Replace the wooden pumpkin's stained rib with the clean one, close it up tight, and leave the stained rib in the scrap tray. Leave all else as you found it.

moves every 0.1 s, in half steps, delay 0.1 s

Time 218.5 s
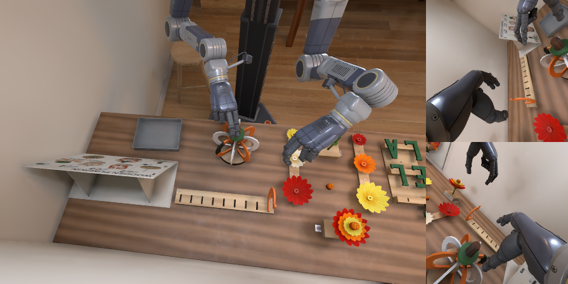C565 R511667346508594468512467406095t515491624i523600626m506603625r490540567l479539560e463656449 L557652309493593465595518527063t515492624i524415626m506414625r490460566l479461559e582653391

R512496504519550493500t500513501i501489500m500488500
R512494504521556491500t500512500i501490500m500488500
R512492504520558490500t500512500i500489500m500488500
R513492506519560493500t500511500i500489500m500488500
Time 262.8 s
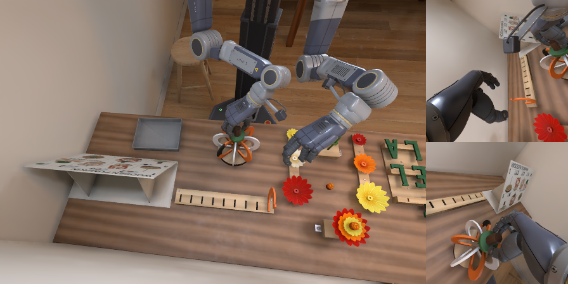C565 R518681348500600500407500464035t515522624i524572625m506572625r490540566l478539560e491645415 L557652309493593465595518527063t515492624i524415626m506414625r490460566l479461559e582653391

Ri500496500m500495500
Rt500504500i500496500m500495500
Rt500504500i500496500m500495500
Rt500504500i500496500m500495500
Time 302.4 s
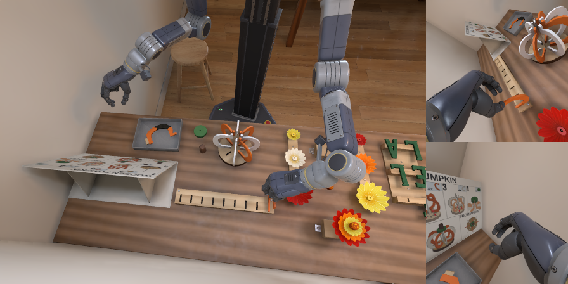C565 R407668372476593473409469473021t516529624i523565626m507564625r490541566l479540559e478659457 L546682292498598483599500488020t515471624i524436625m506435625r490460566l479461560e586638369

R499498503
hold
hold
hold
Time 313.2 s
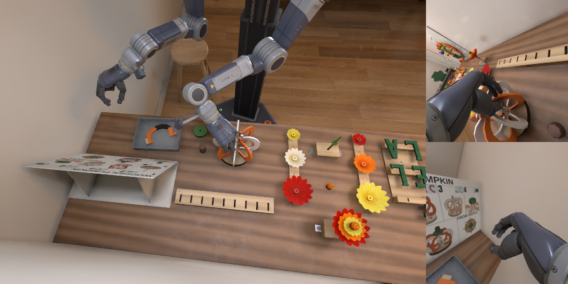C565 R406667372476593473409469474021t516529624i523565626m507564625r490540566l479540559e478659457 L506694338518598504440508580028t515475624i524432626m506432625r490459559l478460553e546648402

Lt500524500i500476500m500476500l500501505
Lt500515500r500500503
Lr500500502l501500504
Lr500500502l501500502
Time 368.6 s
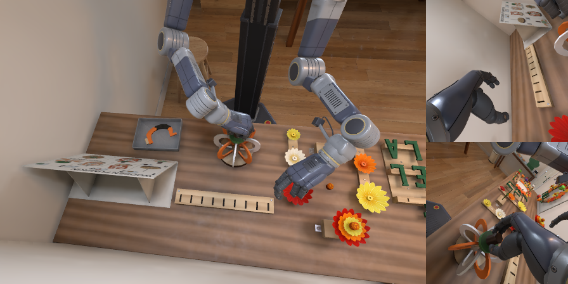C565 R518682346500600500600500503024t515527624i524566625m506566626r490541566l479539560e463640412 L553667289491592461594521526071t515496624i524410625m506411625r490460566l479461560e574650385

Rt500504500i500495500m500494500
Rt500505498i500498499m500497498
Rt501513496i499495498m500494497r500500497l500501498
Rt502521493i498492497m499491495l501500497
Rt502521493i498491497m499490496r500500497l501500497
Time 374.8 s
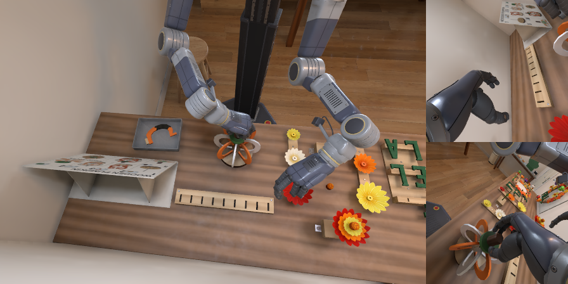C565 R518682346501600500600499503035t515522624i524572625m506572625r490540566l478539559e463641412 L553667289491592461594521526071t515496624i524410625m506411625r490460566l479461560e574650385

Ri500495500m500495500
Rt500504500i500495500m500495500
Ri500495500m500495500
Rt500504500i500495500m501500500
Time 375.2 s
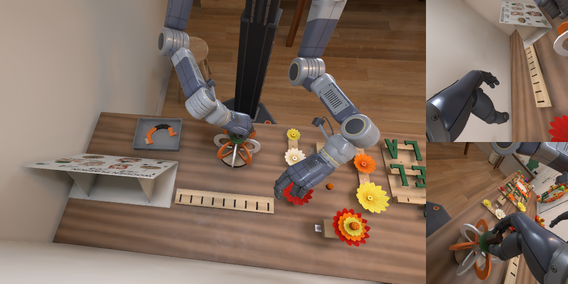C565 R518682346501600500600499503024t515527624i524566625m506566625r490540566l478539559e463641412 L553667289491592461594521526071t515496624i524410625m506411625r490460566l479461560e574650385

Rt500499500i500499500m500499500
Rt501507498i499496498m500495498r500500499
Rt501514496i499493498m499492497r500500497l501500497
Rt501514496i499492498
R498502504500514500500m500492497r500500497
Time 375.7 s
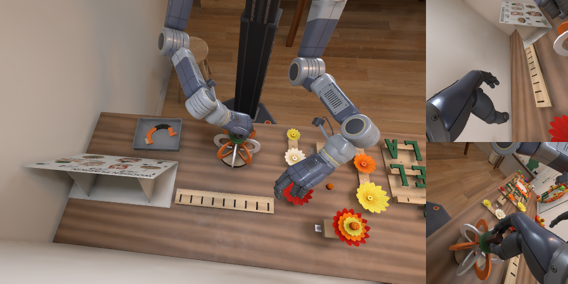C565 R518682346500600500600500503019t515530624i524563625m506564625r490540564l479539558e463641412 L553668289491592461594521526071t515496624i524410625m506411625r490460566l479461560e574650385

R498508504498540501500r500500497l501501498
R496510505499568503500t502514496i498492497l501501498
R494510506501590502500t502516495i498491497m499491497r500500497l500500498
R496510505501600502500t503518494i498490497m499489496l500500498
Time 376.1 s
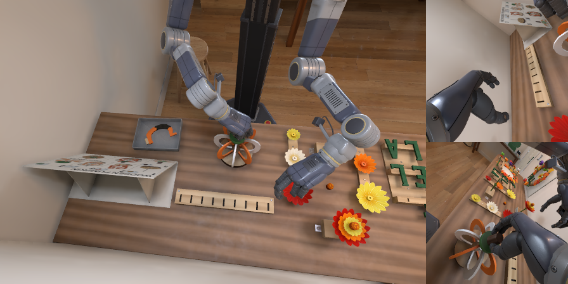C565 R518683346500600500594500466018t514530624i524563625m507564625r490540561l479540555e463646419 L553667290491592461594521526071t515496624i524410625m506411625r490460566l479461560e574650385

R496510505501604502500t503519494r500501497l500500498
R496510505503604501500l500501498
R496510505503604501500r500501498
R497510507501604502500
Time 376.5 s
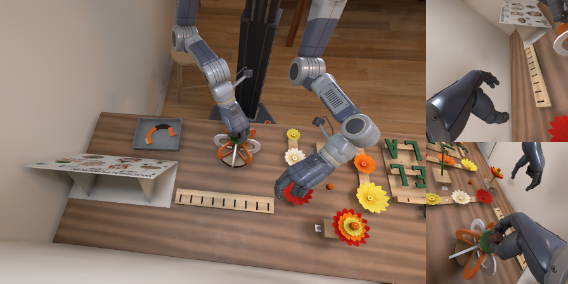C565 R518683346500600500544500410018t515531623i524563625m506564625r490541558l479540552e470654434 L553667289491592461594521526071t515496624i524410625m506411625r490460566l479461560e574650384

R497510507501604502500r499501498l500501499
R499510506503606501500
R499510506503606501500
R499510506501606502500e543470430
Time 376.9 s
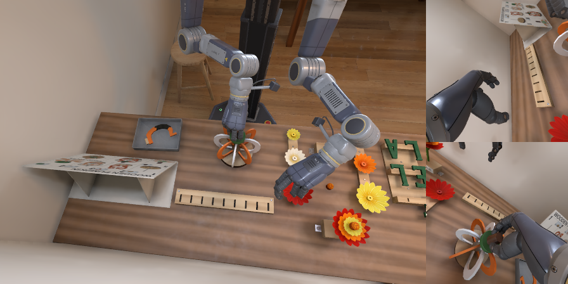C565 R518683346501600499467500406018t516531623i524563625m506564625r490542556l478541551e477655432 L553667289491592461594521526071t515496624i524410625m506411625r490460566l479461560e574650384

R498510504503606501500
R496510505503602501500
R496510505503596501500
R496508505503572501500
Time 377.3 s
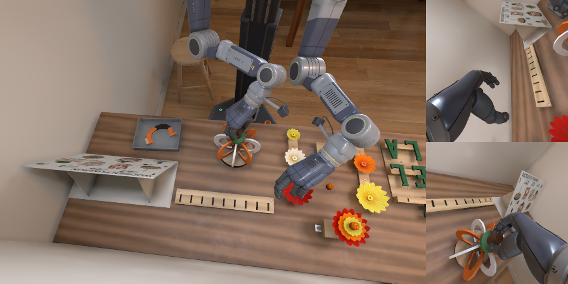C565 R518683346500600499407500463018t515530624i524562625m506563625r490542556l478542551e492645414 L553667289491592461594521526071t515496624i524410625m506411625r490460566l479461560e574649385

R496508505503536501500
hold
hold
hold
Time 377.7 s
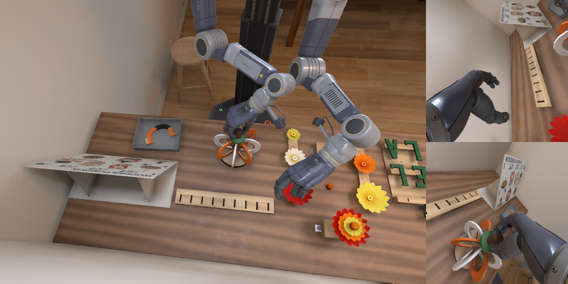C565 R518683346500600499402500478018t515530624i524562625m506563625r490542556l478542551e495643412 L553667289491592461594521526071t515496624i524410625m506411625r490460566l479461560e574649385

R499498503500500500500
hold
hold
R498500504
R499498503t501519494r500501500
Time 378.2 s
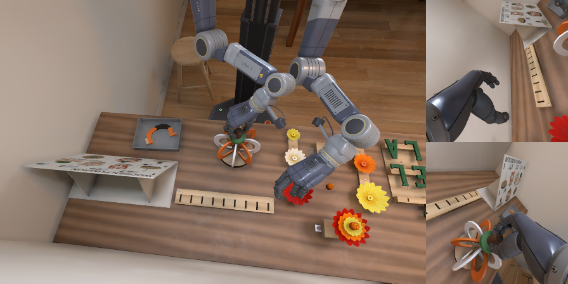C565 R518682346500600499402499478018t515530624i524562625m506563625r490542556l478542551e495643412 L553667289491592461594521526071t515496624i524410625m506411625r490460566l479461560e574649385

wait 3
R498504504t500514496i499493498m500493497
R496508505502498499500t500504499i500498499m500498499
R496506505502494499500t500499500i500501500m500501500
R496504505502486499500t500498500i500503500m500503500
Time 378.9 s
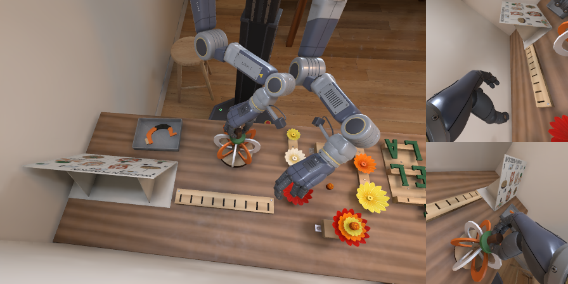C565 R518683346500600499403500478018t515530624i524563625m506563625r490543556l478542551e495643412 L553667289491592461594521526071t515496624i524410625m506411625r490460566l479461560e574649385

R498500504500466500500t500497500i500504500m500504500
R500496504500444500500t500496500i500505500m500505500
R502494506500422500500t500494500i499506500m500506500r500498504l500499504
R500498507500406500500t500496500r500499504l500499503
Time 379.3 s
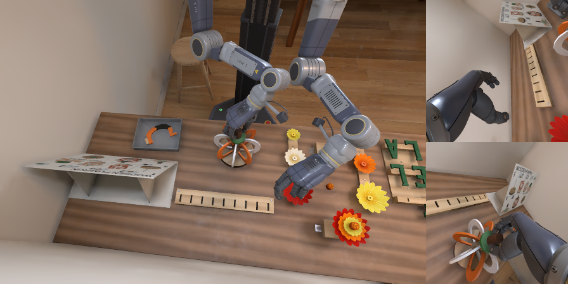C565 R518683346500600500411500454026t515526624i524567625m506567625r490543556l478542551e490646416 L553668289491592461594521526071t515496624i524410625m506411625r490460566l479461560e574649385

R497500507500400500500r500499507l501498506
R498498504499400498500m501501500r500499505l501499504
R497498502499400498500r500499505l500500503
R497500502500400500500r500500502l500500502e463512543
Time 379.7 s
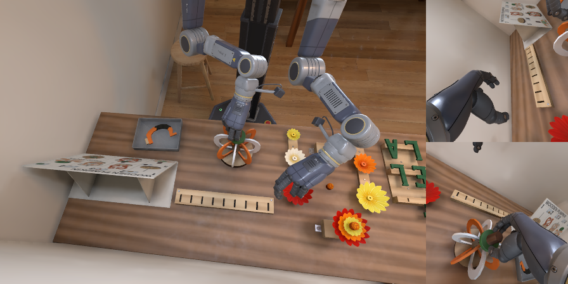C565 R518682346500600501466501406035t515522624i523571625m506572625r490541563l479539557e478654430 L553667289491592461594521526071t515496624i524410625m506411625r490460566l479461560e574649385

R497500502500400500500r500500502
R497498502499400498500r500500501
R497498499499398498500
R497500499500398500500
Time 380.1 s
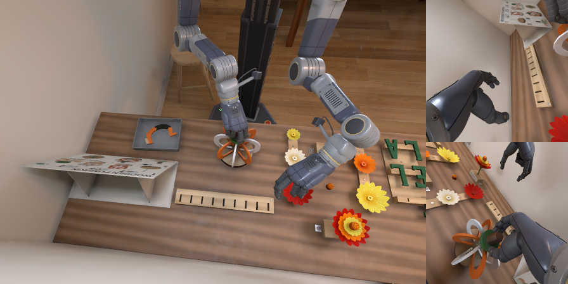C565 R518682347500600501540501408035t515522624i523571625m507572625r490540566l478539559e471655435 L553667289491592461594521526071t515496624i524410625m506411625r490460566l479461560e574649385

R497500499500400500500
R498500501500400500500
R501498502502402499500
R504496500502412499500
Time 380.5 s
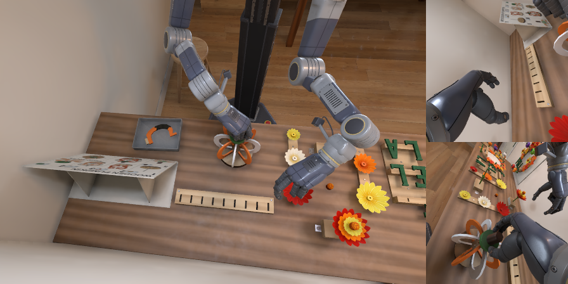C565 R517683346499600500592501462035t515522624i523571625m507572625r490540566l478539559e464648423 L553667289491592461594521526071t515496624i524410625m506411625r490460566l479461560e574650385

R503496501501446497500
hold
R500498504500498500500
hold
